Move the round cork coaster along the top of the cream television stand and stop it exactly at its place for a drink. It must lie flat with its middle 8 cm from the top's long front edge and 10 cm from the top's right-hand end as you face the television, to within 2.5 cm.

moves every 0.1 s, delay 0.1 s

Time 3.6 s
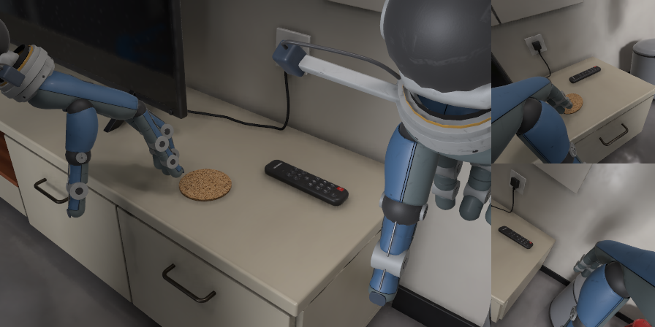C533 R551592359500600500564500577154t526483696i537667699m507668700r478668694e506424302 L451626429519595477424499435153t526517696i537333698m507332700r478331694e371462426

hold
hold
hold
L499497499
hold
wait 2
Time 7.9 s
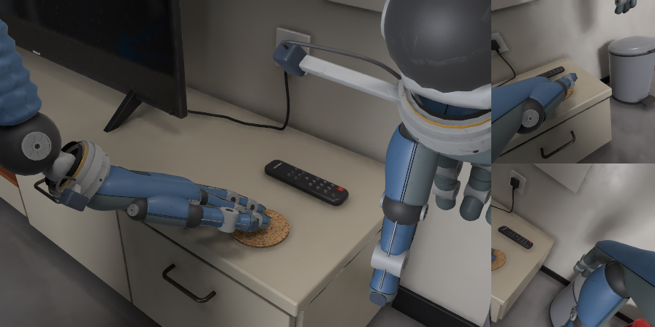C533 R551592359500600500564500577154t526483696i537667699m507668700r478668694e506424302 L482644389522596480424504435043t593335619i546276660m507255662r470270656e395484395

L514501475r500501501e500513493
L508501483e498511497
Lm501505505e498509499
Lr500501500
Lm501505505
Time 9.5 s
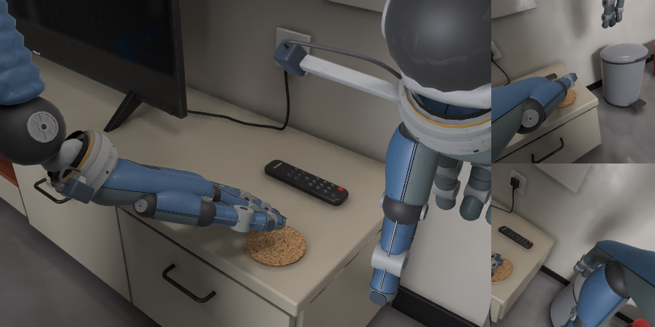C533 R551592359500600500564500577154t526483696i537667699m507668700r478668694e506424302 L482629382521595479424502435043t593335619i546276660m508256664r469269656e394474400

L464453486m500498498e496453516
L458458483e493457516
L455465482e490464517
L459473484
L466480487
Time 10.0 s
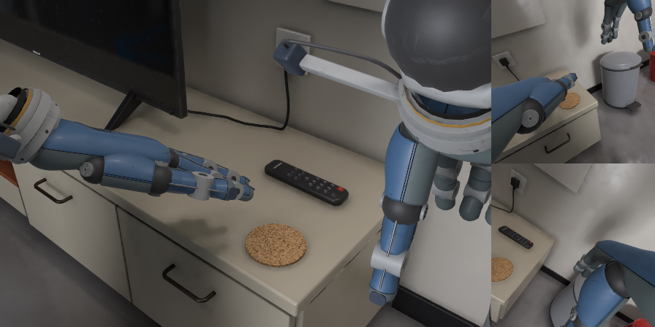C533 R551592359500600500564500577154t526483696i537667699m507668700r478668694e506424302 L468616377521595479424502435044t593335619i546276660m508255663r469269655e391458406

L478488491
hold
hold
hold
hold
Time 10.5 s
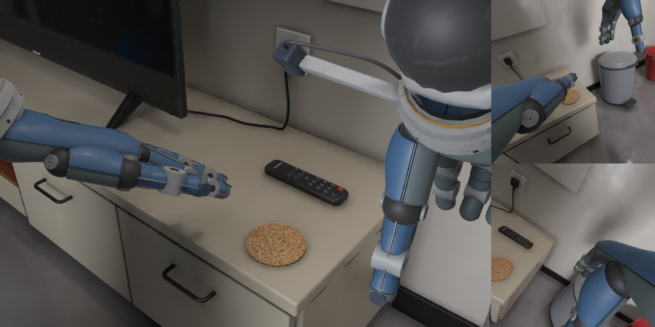C533 R551592359500600500564500577154t526483696i537667699m507668700r478668694e506424302 L463613375520595477423501436044t593335619i546276660m508255663r469269655e390455408

hold
hold
hold
hold
L499498500
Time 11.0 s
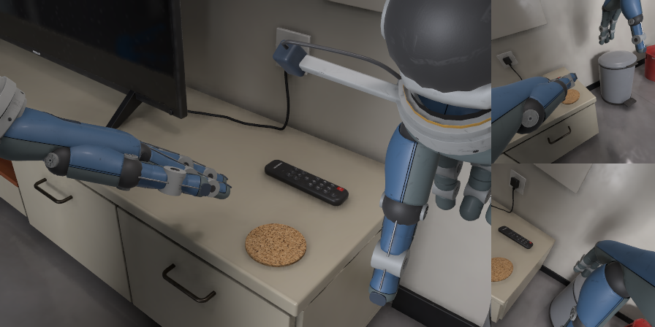C533 R551592359500600500564500577154t526483696i537667699m507668700r478668694e506424302 L463613375519595477423500436044t593335619i546276660m508255663r469269655e390455408

hold
hold
hold
hold
hold
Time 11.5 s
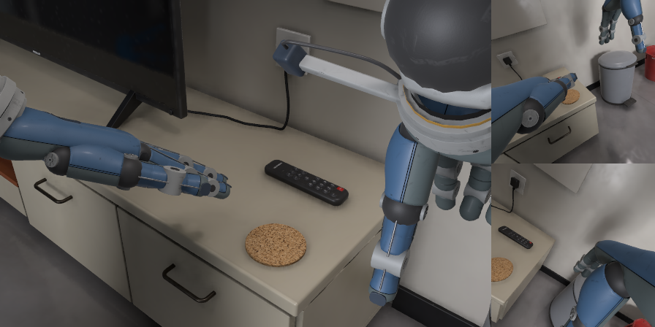C533 R551592359500600500564500577154t526483696i537667699m507668700r478668694e506424302 L463613375519595477423500436044t593335619i546276660m508255663r469269655e390455408

done
